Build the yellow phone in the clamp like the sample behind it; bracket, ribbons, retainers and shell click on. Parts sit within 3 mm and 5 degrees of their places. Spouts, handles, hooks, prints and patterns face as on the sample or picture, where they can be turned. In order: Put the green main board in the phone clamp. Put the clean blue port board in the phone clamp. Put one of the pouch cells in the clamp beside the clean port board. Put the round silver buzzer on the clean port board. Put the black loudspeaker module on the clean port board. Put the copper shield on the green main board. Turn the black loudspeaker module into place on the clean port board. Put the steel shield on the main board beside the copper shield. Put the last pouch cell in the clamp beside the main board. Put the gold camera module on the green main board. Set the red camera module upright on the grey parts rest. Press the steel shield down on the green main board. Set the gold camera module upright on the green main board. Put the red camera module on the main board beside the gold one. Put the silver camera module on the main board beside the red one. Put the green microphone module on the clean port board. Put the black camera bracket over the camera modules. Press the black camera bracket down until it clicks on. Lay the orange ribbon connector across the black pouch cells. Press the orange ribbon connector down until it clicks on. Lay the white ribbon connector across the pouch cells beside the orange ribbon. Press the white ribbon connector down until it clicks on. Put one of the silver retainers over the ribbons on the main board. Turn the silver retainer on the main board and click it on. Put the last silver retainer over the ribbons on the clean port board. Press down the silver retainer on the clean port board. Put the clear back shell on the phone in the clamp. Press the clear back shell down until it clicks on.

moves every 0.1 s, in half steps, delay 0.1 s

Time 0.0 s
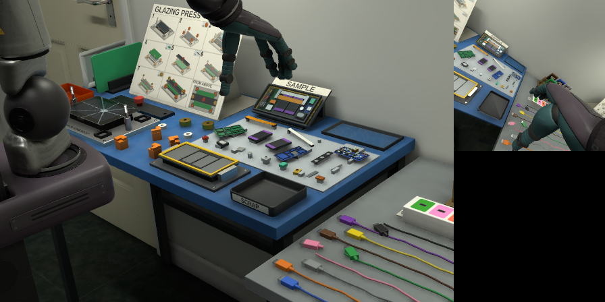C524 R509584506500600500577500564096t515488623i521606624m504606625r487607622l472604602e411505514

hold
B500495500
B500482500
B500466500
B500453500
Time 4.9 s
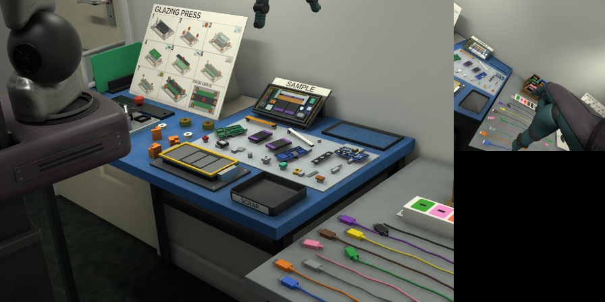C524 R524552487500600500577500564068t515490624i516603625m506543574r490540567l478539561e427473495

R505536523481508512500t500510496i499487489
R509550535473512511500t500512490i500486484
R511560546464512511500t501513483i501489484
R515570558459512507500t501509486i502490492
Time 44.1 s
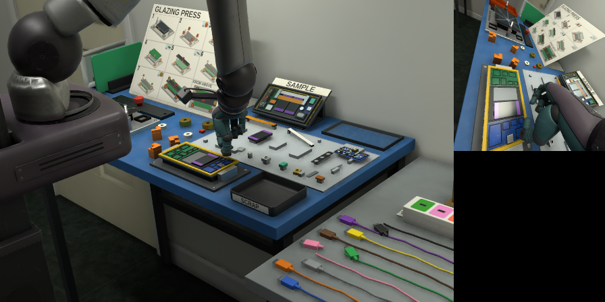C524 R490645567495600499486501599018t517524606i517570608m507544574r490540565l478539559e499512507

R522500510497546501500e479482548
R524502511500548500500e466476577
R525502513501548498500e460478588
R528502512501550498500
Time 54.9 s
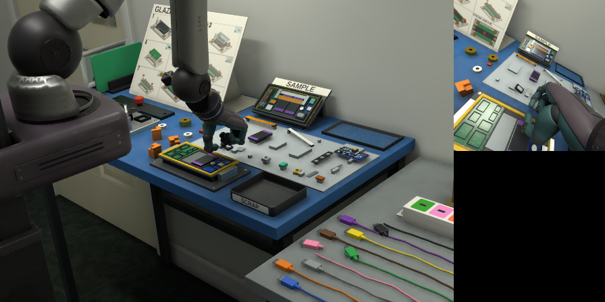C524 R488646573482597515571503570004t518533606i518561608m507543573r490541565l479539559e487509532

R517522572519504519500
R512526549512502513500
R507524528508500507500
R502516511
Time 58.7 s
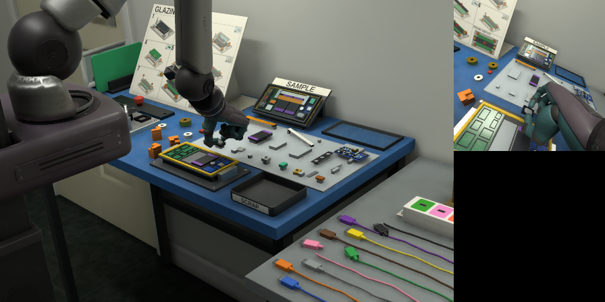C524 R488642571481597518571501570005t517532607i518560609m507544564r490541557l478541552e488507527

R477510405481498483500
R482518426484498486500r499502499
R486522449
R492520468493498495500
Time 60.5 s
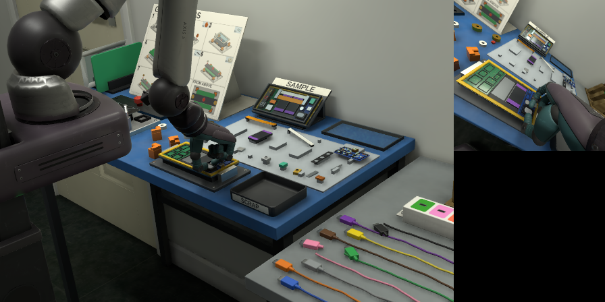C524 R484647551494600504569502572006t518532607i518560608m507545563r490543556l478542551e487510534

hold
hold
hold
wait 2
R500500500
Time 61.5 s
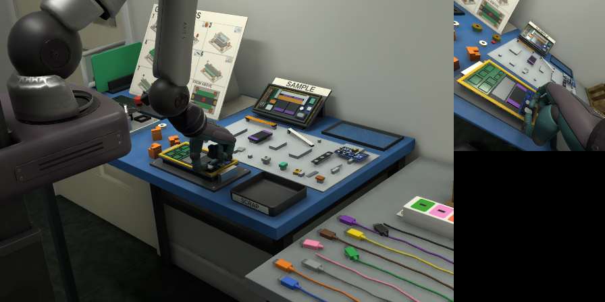C524 R483647551494600504569502572006t518532607i518560608m507545563r490543556l478542551e487510534

R500500494
R504498495
R505498498
R502498501
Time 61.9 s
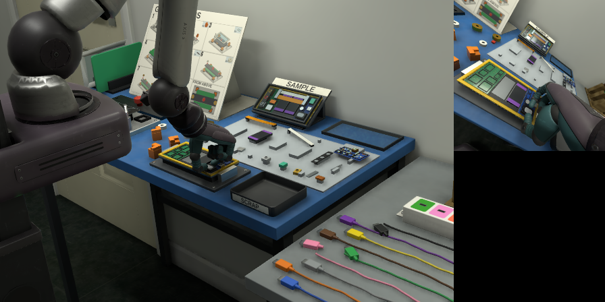C524 R483647550494600504569502572006t518532607i518560608m507545563r490543556l478542551e487510534

R497498501
hold
hold
hold
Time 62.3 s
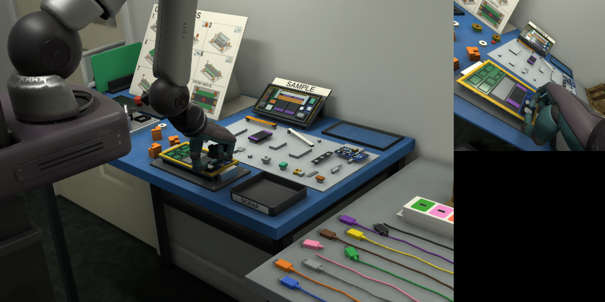C524 R483647551494600504569502572006t518532607i518560608m507545563r490543556l478542551e487510534

hold
R501498498
R501496498500502500500
Rt499504498i501494497
hold
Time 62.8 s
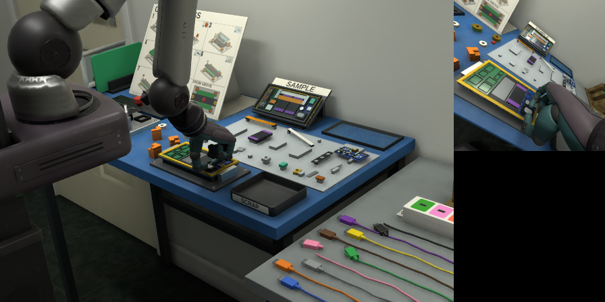C524 R483647551494600504570502572006t518532607i518560608m507545563r490543556l478542551e487510534

hold
R499498497
hold
hold
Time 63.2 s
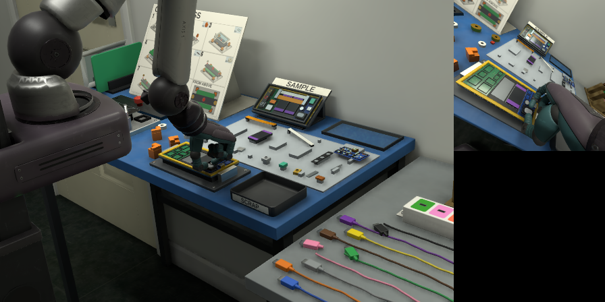C524 R483647551494600504570502571006t517532607i518560608m507545563r490543556l478542551e487509534

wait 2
R501500498500506500500
R501500498500510500500
R501502498
hold
R501504498
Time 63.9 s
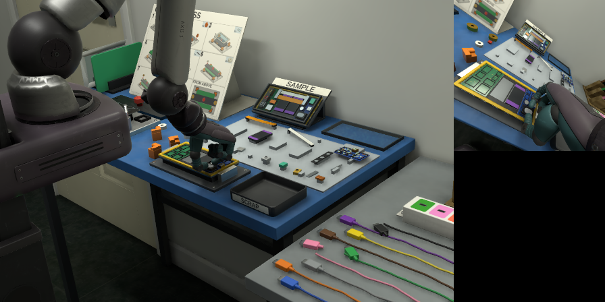C524 R484647551494600504573502569006t517532607i518560608m507545563r490543556l478542551e486509534

R500504500
R498504499
R499498497
R501498498
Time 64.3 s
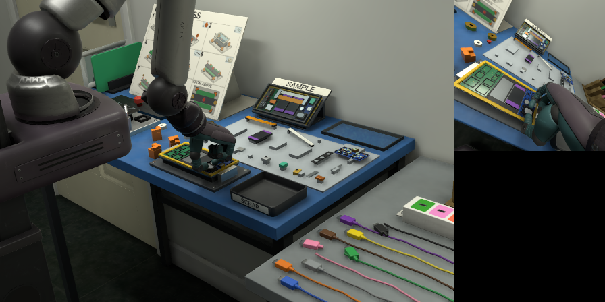C524 R484647551494600504573502568006t517532607i518560608m507545563r490543556l478542551e486510535

hold
hold
hold
hold
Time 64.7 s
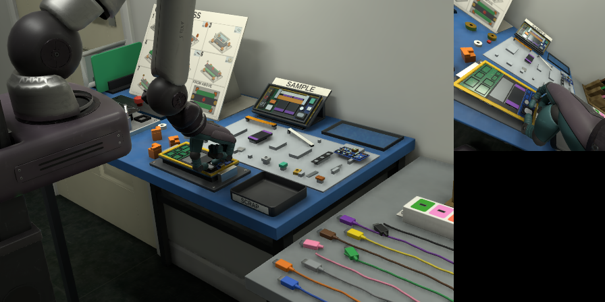C524 R484647551494600504573502568006t517532607i518560608m507545563r490543556l478542551e486510535

R501500498
hold
R501500496
R499500496
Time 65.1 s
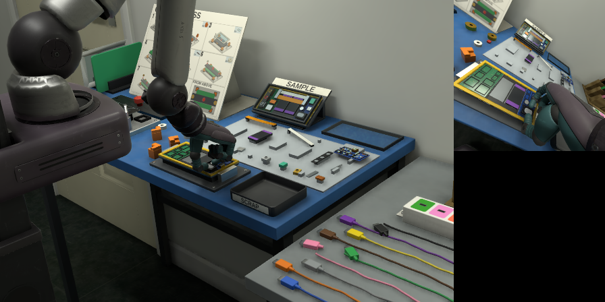C524 R484647551494600504573502568006t517532607i518560608m507545563r490543556l478542551e486510535

R497500497
R494500498
R496500501
R499500502
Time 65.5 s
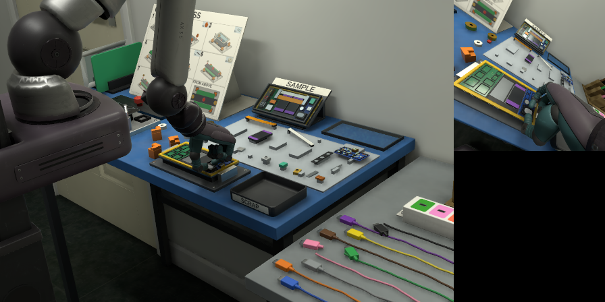C524 R484647550494600504573502568006t517532607i518560608m507545563r490543556l478542551e486510535

hold
R501498498t501505497i501495498
R501498496
hold
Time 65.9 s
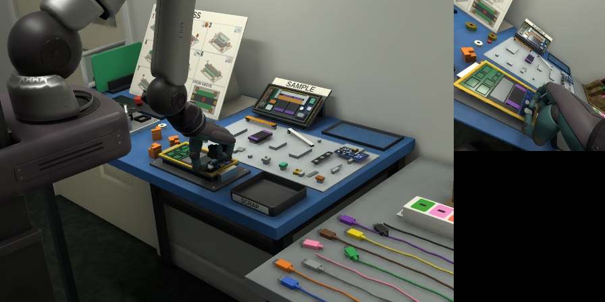C524 R483647551494600504573502568006t517532607i518560608m507545563r490543556l478542551e486510535

hold
hold
hold
hold
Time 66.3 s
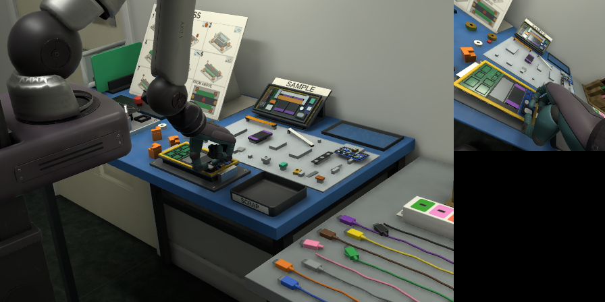C524 R484647550494600504573502568006t517532607i518560608m507545563r490543556l478542551e486510535

R501502498
hold
hold
R500502500
hold
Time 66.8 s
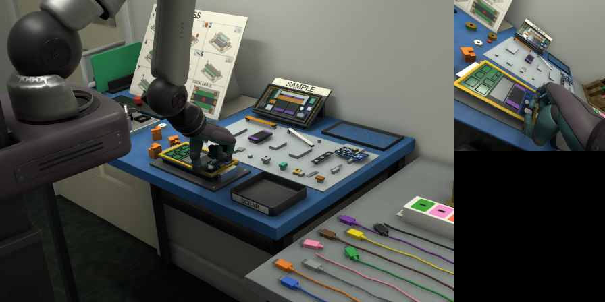C524 R484647550494600504573502568006t517532607i518560608m507545563r490543556l478542551e487510535

hold
R499500497
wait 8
Rt500503498i500498499
Rt500499500i500501500
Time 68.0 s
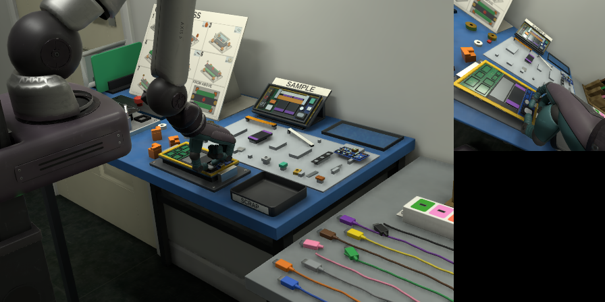C524 R484647550494600504573502568006t518532607i518560608m507545563r490543556l478542551e487510535

Rt500497500i500502500
Rt500496500i500503500
Rt500498500
hold
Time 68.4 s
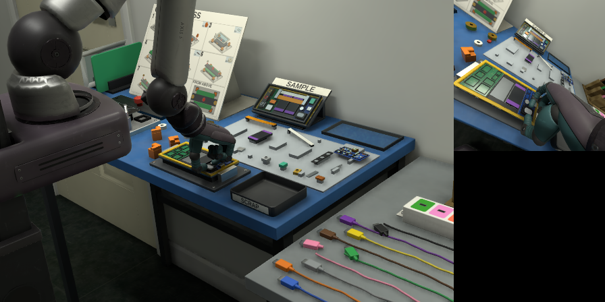C524 R484647550494600504573502568009t518529607i518561608m507545563r490543556l478542551e487510535

R505496498i499502501
R514492496i499502501
R531488492
R553486487i499503501
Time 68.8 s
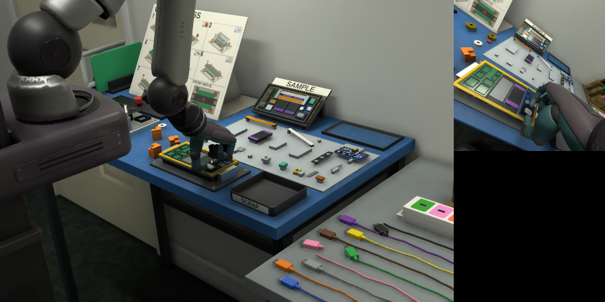C524 R484647550494600504573502568009t518529607i518561607m507545563r490543556l478542551e486510534

R579488481501500498500i499505502
R603490479501498498500i500503501
R622494480t498503499i501500500
R626498475498498499500i500499499m500499503r500498502l500499502
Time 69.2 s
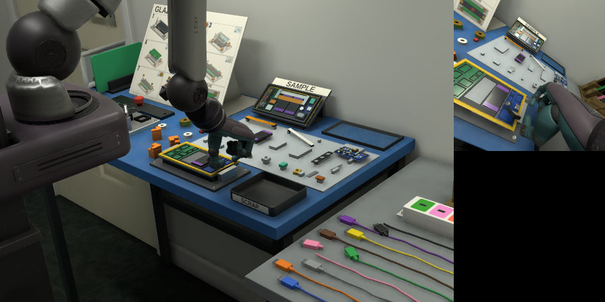C524 R496645548494600504572502569012t518529607i518565609m507545563r490543556l478542551e488506527

R625496470497498497500t500501500m500499507r500499504l501497503
R626498468m500499509r501497505l501498505
R625504470499496497500r500499506l500499503
R625508472499496497500m499500505r500500504l500500502
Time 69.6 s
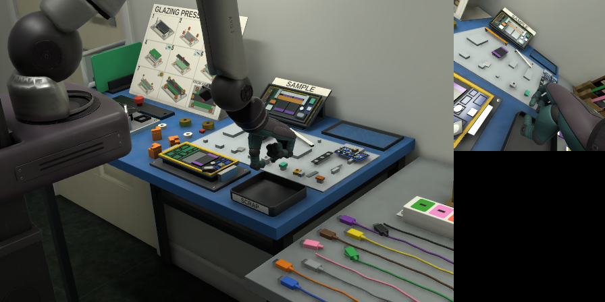C524 R517645544495600503572502570009t517530607i518564608m507543570r490540560l479539555e492505515

R616512473r500500504l500500502
R602516477499498497500r500500502
R577520481r500500502l501500502
R553522487
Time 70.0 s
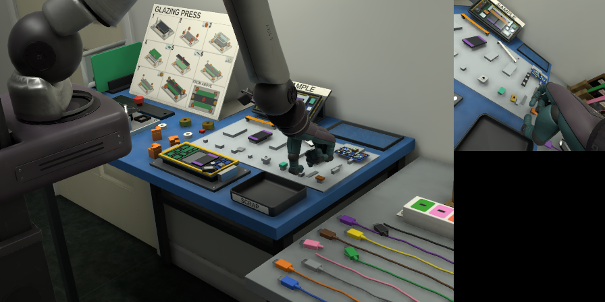C524 R535647540495600502570502571009t518530607i518564608m506543574r490540565l478539558e499510502

R531518492r500500501l500500502
Rl500500501
Rl500500501
hold
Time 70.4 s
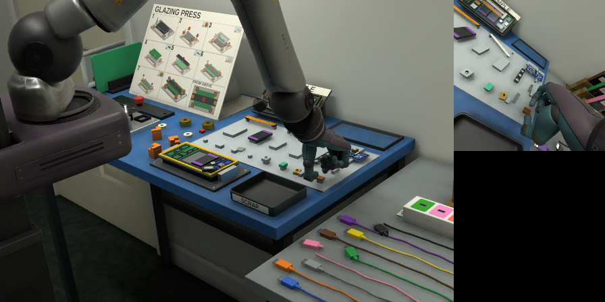C524 R541650539496600502570502571009t518530607i518564608m506543574r490540566l478539559e502515497

hold
hold
hold
R497498501
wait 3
R497500501498498499500
R499502502
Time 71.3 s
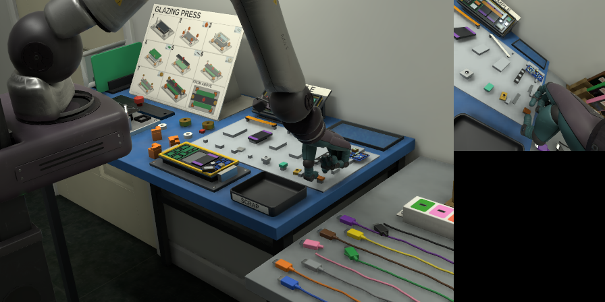C524 R540650539496600502570502571009t518530607i518564608m506543574r490540566l478539560e502515497

R499502502
R497502501
R498504499
R498508499
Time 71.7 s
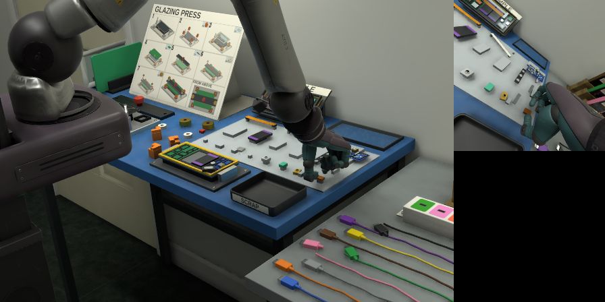C524 R541651539496600501569502572009t518530607i518564608m506543574r490540566l478539560e502515498

hold
hold
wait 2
Rt500505500i501495500
hold
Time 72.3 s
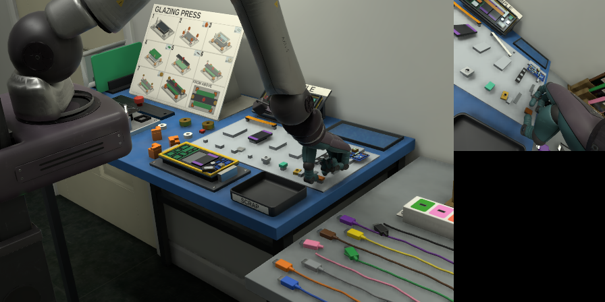C524 R541652539496600501569502572009t518530607i518564608m506543574r490540566l478539560e503516499

Ri500495500
Ri500495500
Ri500495500
Rt500497500i501495500
